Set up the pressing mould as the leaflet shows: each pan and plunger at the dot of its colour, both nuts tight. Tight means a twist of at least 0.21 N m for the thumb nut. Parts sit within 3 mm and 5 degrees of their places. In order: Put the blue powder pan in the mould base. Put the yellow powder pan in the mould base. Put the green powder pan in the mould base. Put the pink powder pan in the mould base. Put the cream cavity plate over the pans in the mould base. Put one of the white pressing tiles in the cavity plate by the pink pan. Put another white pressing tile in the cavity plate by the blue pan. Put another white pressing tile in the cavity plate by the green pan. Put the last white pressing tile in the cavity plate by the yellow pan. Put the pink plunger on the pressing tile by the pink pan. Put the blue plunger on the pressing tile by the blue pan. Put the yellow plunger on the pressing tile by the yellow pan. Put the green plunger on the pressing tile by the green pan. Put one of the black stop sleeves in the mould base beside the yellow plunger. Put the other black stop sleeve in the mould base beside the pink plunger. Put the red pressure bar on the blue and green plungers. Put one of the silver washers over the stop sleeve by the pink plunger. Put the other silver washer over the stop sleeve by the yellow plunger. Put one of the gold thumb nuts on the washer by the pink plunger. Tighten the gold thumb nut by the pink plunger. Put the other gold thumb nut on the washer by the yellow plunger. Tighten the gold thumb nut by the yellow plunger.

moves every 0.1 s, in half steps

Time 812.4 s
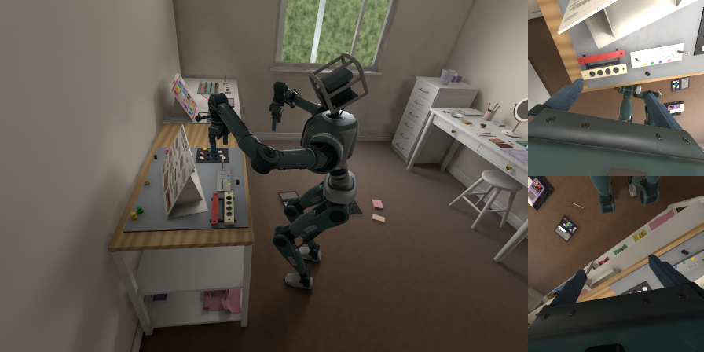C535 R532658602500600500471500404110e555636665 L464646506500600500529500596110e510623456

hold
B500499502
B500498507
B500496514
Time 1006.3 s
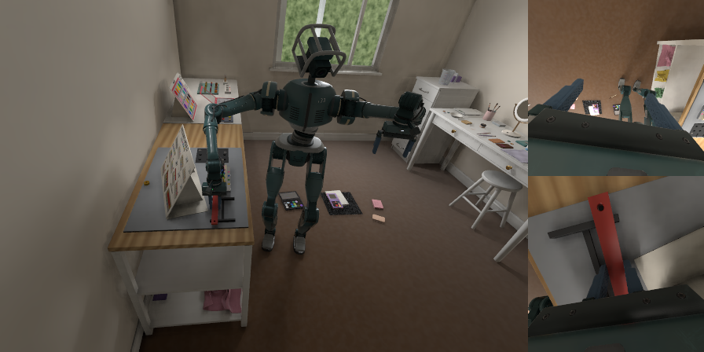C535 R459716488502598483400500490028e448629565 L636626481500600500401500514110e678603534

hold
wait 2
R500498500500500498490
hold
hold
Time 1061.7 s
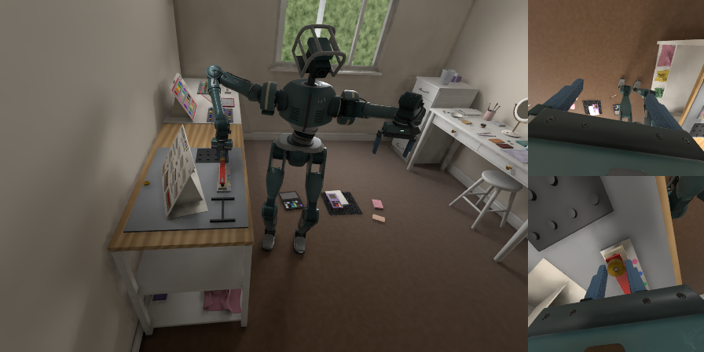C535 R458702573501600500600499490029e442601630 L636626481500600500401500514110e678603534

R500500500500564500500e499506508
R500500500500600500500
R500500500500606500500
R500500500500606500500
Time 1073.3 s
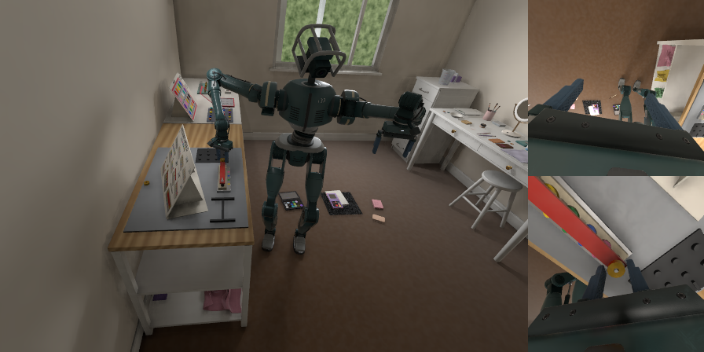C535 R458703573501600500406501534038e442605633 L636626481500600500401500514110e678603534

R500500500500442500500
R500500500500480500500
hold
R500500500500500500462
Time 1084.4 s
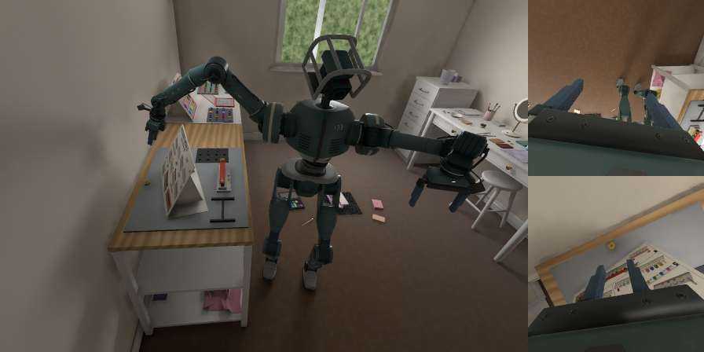C535 R378658537466594503509500600038e460567525 L637626403500600500401500515110e680603456

B501495500
B501495500
B501496500
B501496500
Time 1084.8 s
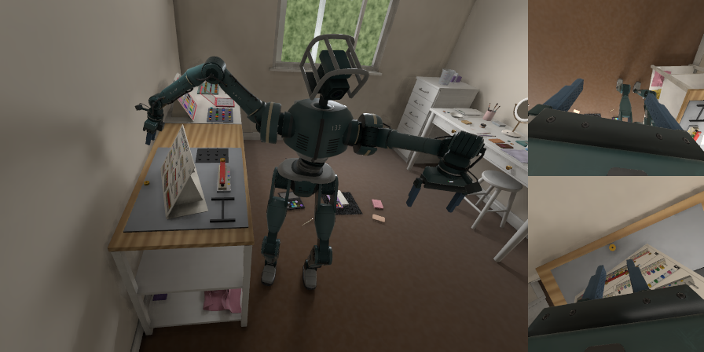C535 R375658537466594503509500600038e457567525 L635626403500600500401500515110e677603456

B501496500
B501497500
B501498500
hold
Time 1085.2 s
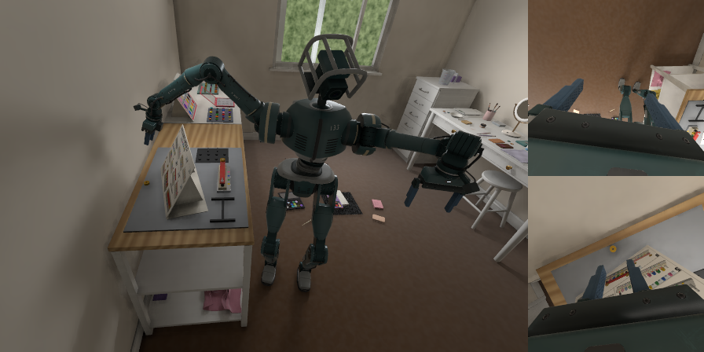C535 R374658536466594503509500600038e456567525 L634626403500600500401500515110e676603455

hold
hold
R496522498500490498504
R492546497500480498500
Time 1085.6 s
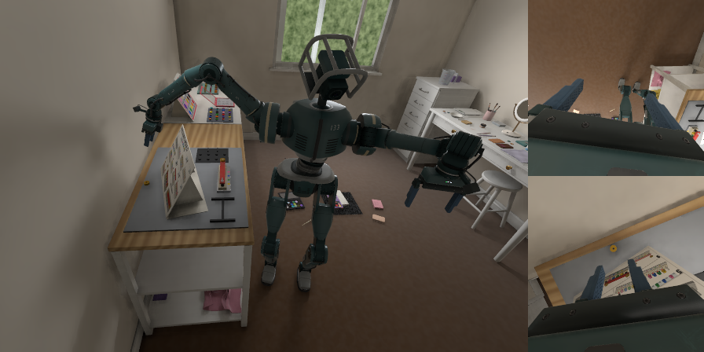C535 R374662536467594501504500600042e455568526 L634626402500600500401499514110e676603455

R485572495500468498500
R481588494502460496500
R481598492502456496500
R479600492500454498500
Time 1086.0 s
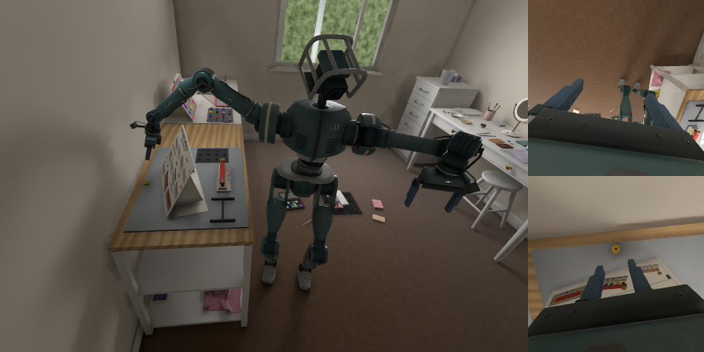C535 R370681534471595492473500596042e446580536 L634626402500600500401499515110e676603455

R479598494498456500500
R481600494498456502500
R481598494498456504500
R483588492498460504500
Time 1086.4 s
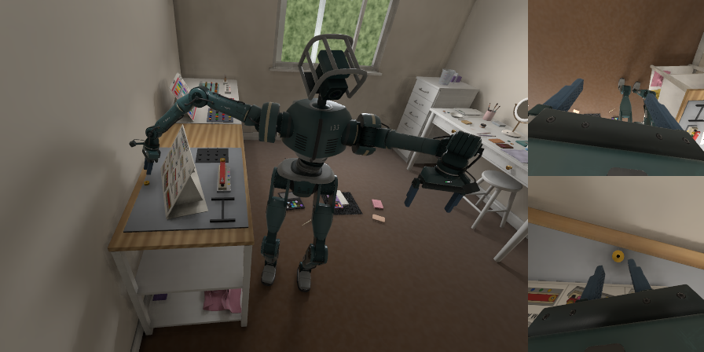C535 R365703533474595481442501582042e439601544 L634626403500600500401499515110e676603455

R487568493498470502500
R492544497498480502500
R496520498500490502500
hold
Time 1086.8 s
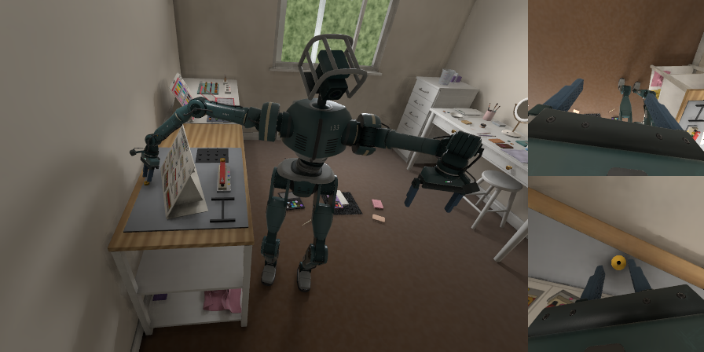C535 R364712532476594477432500573042e436613544 L634626403500600500401500514110e676603455

R498500502500500502500
hold
R500500500
hold
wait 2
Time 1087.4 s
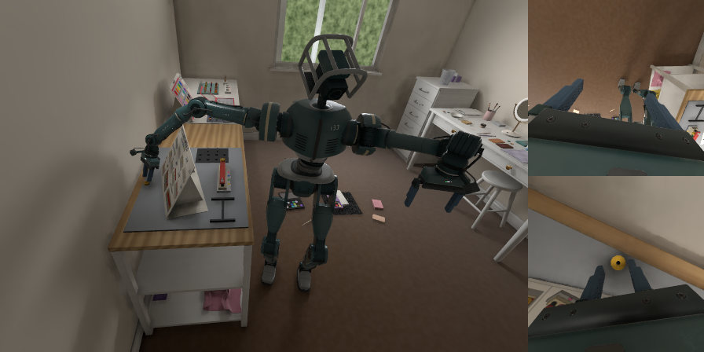C535 R364711532475594477432500573042e436613544 L634626402500600500401500514110e676603455

R500502500500510500500
R498504500500518498500
R498506500502524498500
R500508500500530500500
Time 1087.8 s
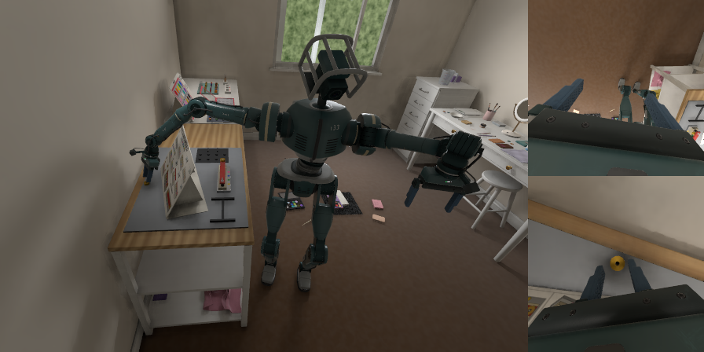C535 R363712532474594479439500579042e436613543 L634626403500600500401500515110e676603455

R498510500500532500500
R498508500500530500500
R498508500500524500500
R498508500500518500500
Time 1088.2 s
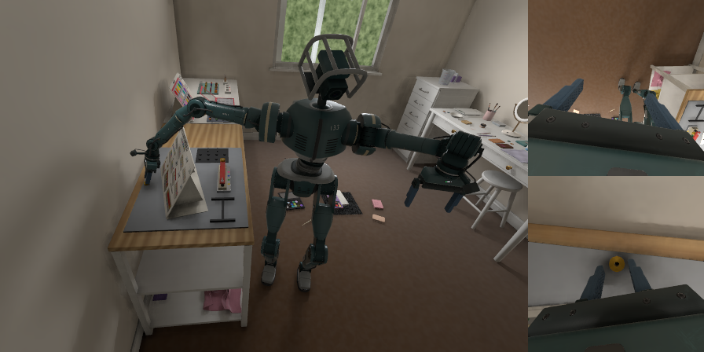C535 R363714532470594487461500592042e436612541 L634626402500600500401500515110e676603455

R498512500500514500500
R496514498500510502500
R494518497
R494518497
